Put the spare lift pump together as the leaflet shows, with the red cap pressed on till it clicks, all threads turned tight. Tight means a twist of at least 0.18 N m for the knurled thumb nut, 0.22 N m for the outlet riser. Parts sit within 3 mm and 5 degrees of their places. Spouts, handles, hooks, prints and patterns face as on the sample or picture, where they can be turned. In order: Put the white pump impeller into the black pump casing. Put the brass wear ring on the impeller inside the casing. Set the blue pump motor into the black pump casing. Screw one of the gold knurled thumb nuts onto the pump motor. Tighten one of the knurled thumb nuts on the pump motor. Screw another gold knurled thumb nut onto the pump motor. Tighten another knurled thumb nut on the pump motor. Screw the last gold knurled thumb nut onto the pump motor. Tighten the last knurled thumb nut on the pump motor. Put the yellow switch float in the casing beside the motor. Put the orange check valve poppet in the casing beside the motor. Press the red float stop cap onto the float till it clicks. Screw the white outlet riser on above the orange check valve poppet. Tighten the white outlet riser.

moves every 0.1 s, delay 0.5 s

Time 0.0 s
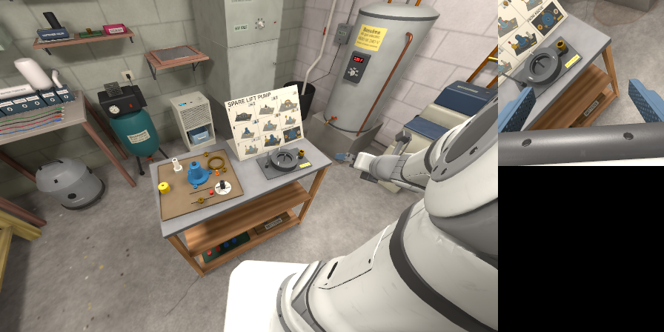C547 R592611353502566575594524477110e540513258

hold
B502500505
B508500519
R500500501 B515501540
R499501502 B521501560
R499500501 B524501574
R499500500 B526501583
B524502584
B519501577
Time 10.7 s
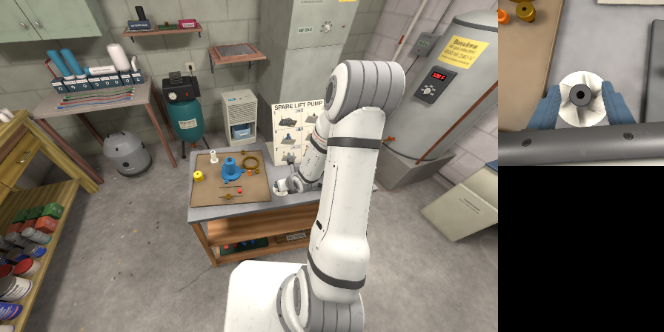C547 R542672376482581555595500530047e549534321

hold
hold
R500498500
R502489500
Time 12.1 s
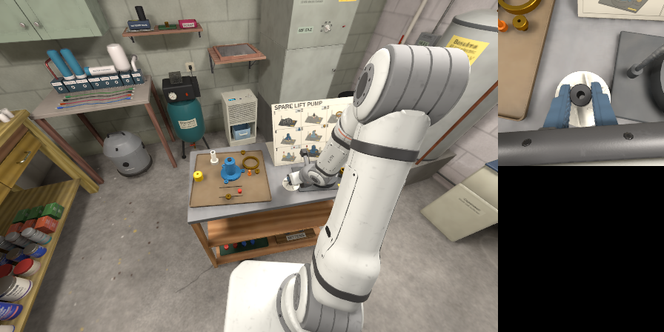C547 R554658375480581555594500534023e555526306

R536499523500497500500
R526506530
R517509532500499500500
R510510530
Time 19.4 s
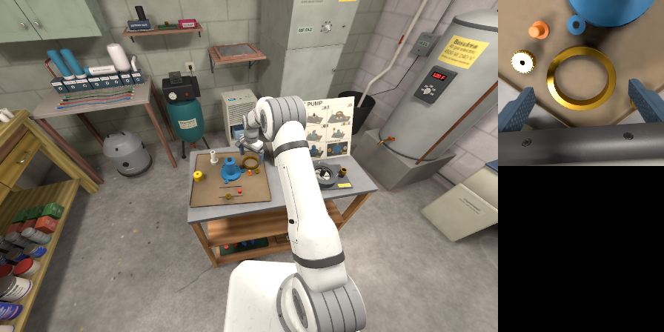C547 R507673417500600499420501561110e523562344

R500500500500500500470
hold
hold
hold
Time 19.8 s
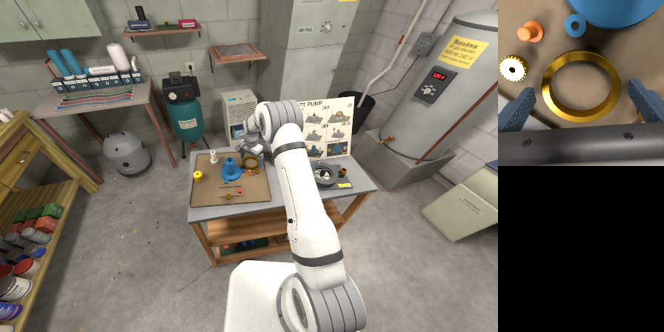C547 R507678418500600499420501561110e523564345

hold
hold
R500498500
R500489500500498500500
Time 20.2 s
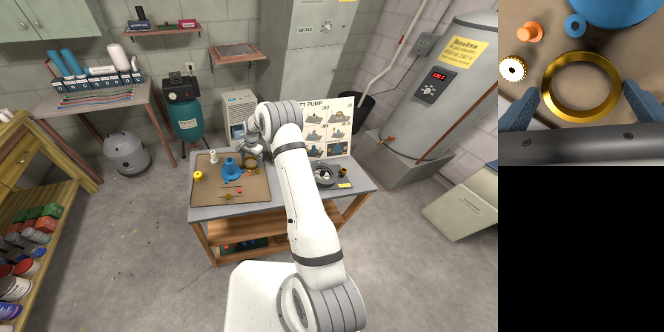C547 R507678418500600499420501561095e523564345

R501477499500496500500
R504463498500491500500
R508454498500486500500
R514454496500483500500
R520459494500482500500
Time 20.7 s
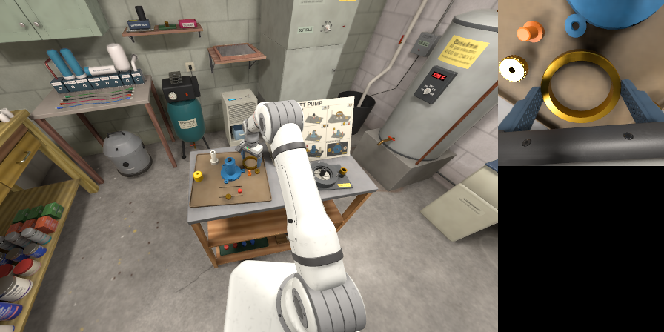C547 R507677417500600499420501560092e523563344

R525465493500482500500
R529469492500482500500
R533474490500482500500
R536477490500482500500
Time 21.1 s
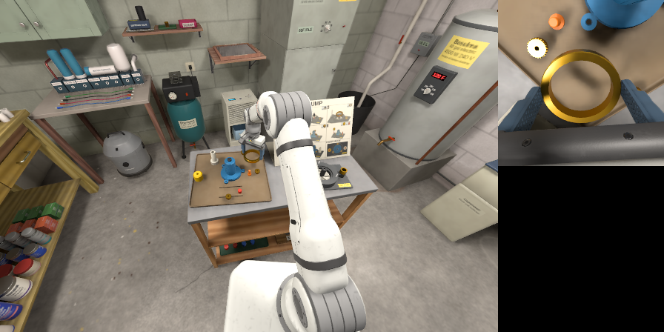C547 R511660416500600499410501544092e526553338

R539481489500482500500
R541484488500482499500
R544487487500482499500
R546489488500482500500
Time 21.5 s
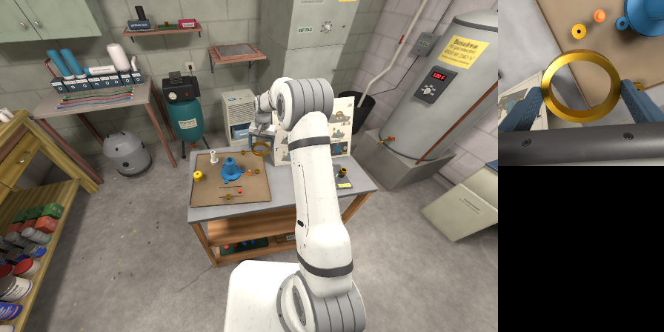C547 R521648413500600499402500521092e531546333

R548492487500482500500
R549494486500482500500
R548496486500482500500
R547498487500482499500
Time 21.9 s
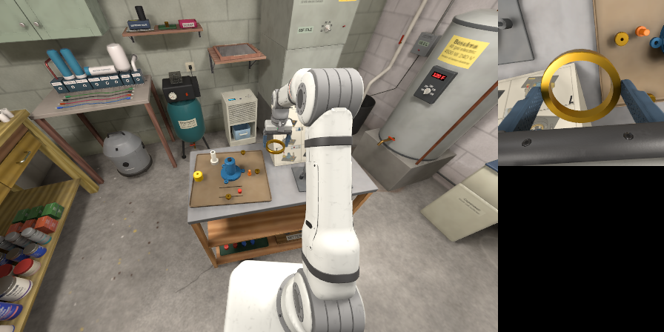C547 R540640408500600499400500490092e541538326

R545501488500482499500
R543503488500482500500
R541507488500482500500
R538510489500482500500
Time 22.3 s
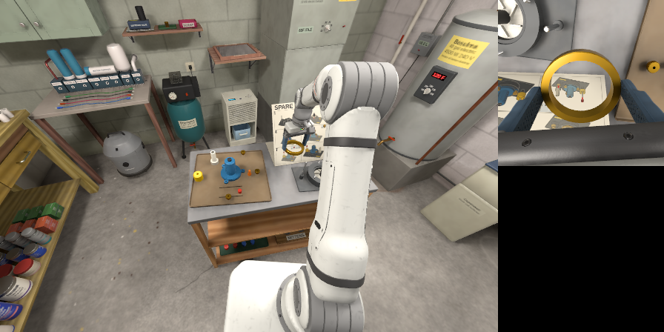C547 R561638402499600499407499464092e550535321

R533515491500482499500
R530519492500482499500
R524525493500482500500
R518529494500484500500
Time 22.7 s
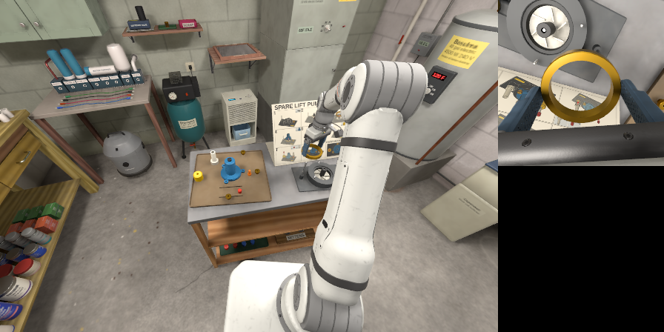C547 R580640396499600499420499440092e558535319

R511529496500487500500
R505523498500491500500
R501512499500495500500
R500503499
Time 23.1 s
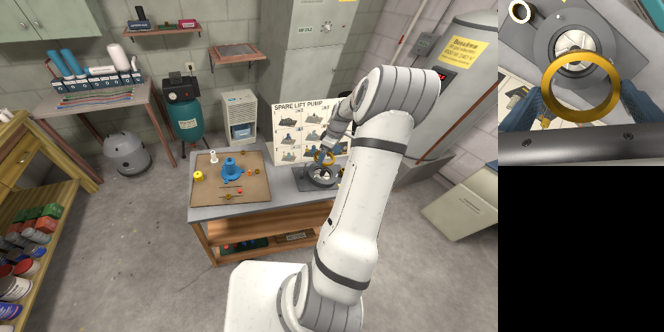C547 R593649392500600499439499421092e565538321

hold
R500498500
hold
hold
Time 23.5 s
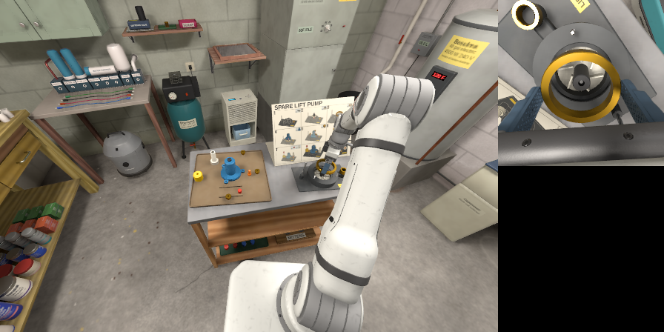C547 R596659391499600499451499413092e568542325

hold
R499498500
hold
R500498500
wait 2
R499506500
R499514500
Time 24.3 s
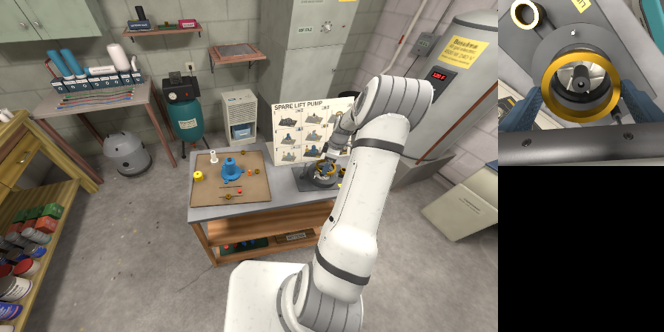C547 R596659391499600499451499413092e568542325

R500518500
R500517499
R500513499
R500509499
R500507499
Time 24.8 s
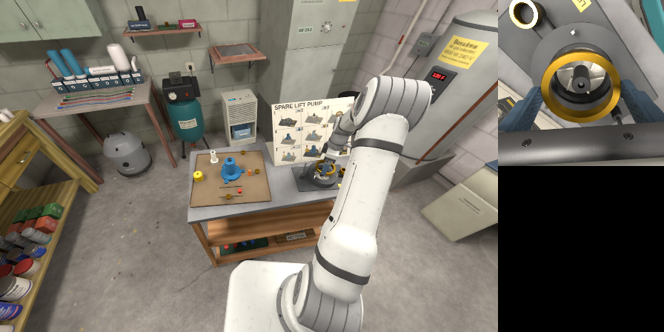C547 R595662392500600499451499413092e569544326

R500509499
R500513499500500500500
R500514500
R500513500
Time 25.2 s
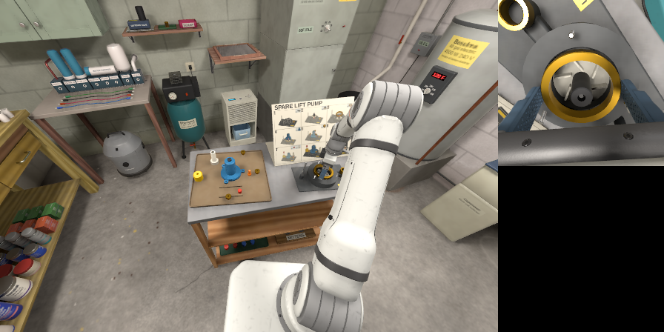C547 R596668392500600499451499413092e570547329

hold
hold
R500506500
R500502500500500500511
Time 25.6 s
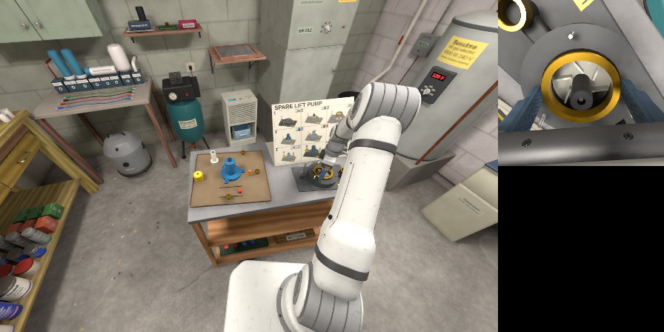C547 R596670392500600500451500413092e570547330

R500500500
hold
hold
R499498499
R499487499
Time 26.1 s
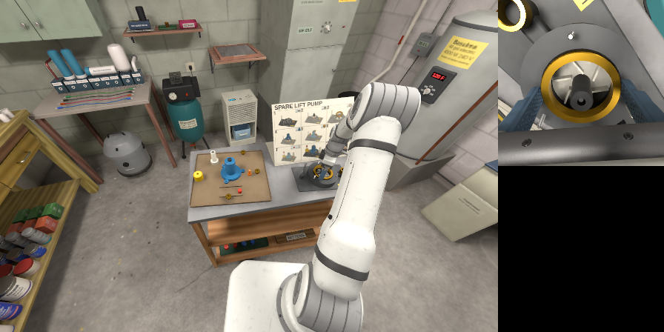C547 R596669392500600500451500413092e570547330

R497475499499499499500
R487468499499493497500
R476468499498487495472
R469475498497485494500
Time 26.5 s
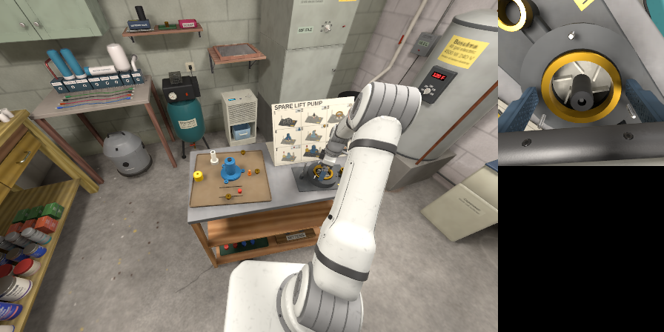C547 R596669392500600500451500413103e570547329

R468483498497484493500
R468489498498483493500
R467491499498483493500
R467493499499483493500
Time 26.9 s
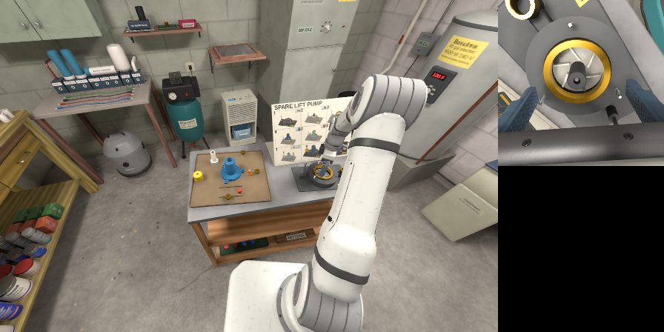C547 R592659391503600499458500409103e566542326

R467494499499483493500
R467494499500483493500
R467495500500484492500
R467496500501484492500
